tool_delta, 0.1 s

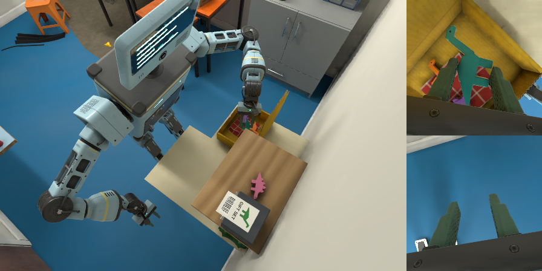R -294 1254 163, 35 90 -25, -60 1 -80, 40. L 188 1030 596, -5 92 -38, -99 -1 11, 44. Base. Camera 1936, -3 89 46, 100 3 0

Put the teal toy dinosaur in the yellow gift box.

R500500500 L487497536500500500484 B500500500
